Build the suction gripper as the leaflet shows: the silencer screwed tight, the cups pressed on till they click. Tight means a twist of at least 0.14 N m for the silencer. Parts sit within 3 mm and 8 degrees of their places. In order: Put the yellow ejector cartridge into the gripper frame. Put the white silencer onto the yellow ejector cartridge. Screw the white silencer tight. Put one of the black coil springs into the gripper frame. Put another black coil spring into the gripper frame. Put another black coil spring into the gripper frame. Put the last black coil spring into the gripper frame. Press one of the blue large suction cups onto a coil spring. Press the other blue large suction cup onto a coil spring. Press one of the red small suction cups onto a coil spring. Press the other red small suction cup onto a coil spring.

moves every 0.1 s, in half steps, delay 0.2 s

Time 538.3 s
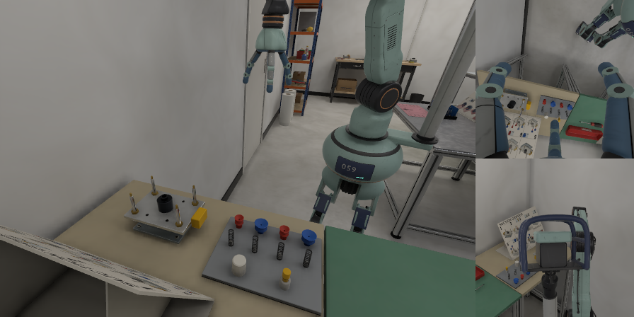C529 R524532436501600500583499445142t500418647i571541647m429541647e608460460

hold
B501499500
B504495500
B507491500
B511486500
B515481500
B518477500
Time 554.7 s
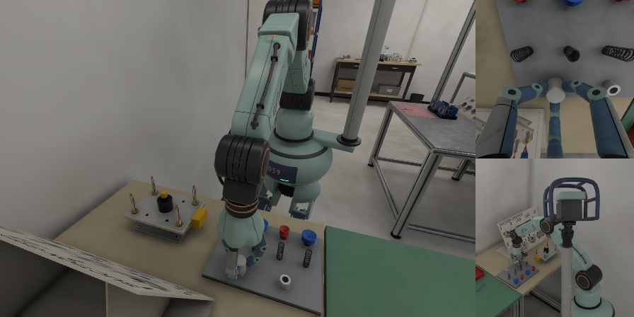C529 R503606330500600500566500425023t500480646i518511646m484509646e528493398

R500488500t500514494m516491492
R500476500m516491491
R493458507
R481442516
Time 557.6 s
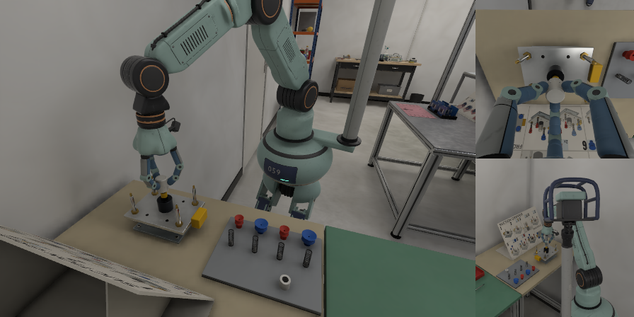C529 R453582369500600500566500425023t500480646i518510646m485509645e511480422

R500524500
R500516500
R500508500
R500504500
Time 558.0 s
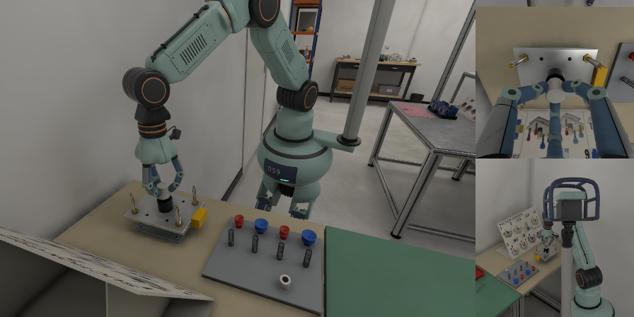C529 R454587369500600500566500425023t500480646i518510646m485509645e510481421

Rt500515493i481486489m517490490
Rt500514494i482487490m516491491
R500502502500508500500t500517492i479485487m520488488
R500502502500546500500t500519490i477484485m522487486
R500502502498584500500
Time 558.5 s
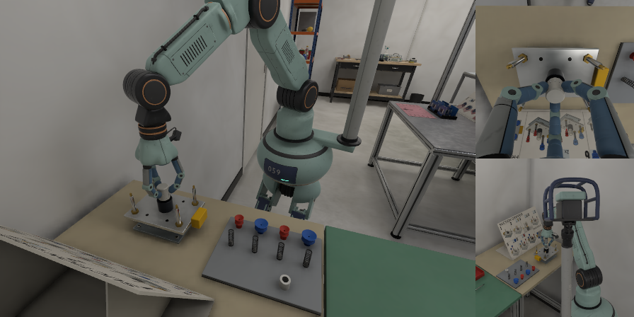C529 R454587369500600500565500424023t500480646i518510646m485509646e510482421

R500502502498604500500m521487487
R500502502498608498500
R500502502500608498500
R502502502500608498500i476484484m522486486
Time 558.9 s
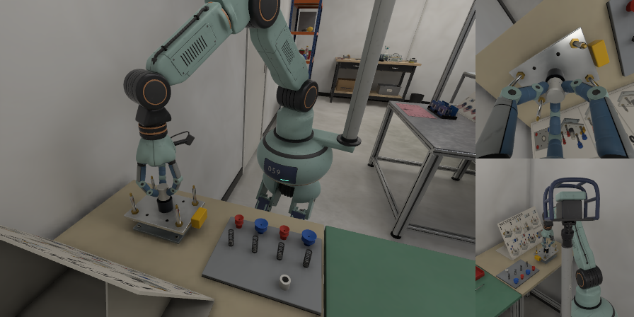C529 R453587369499600500509500400022t500481646i518510646m485509646e510482421

R502502502498608500500
R502502500498606500500
R502502500500604500500
R502502500500606500500
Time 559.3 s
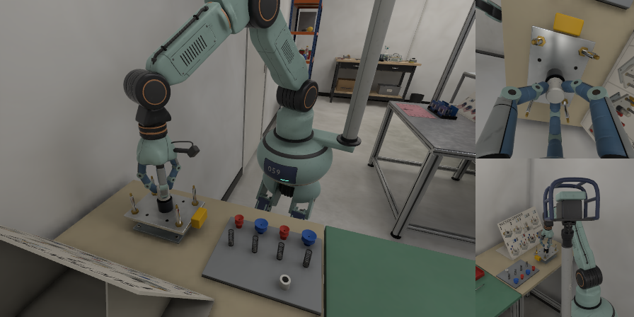C529 R454588369500600500433500426022t500481646i518510646m485509645e510482421

R502502500498606500500
R502502500498606500500
R502502498498608498500
R502502498498606498500
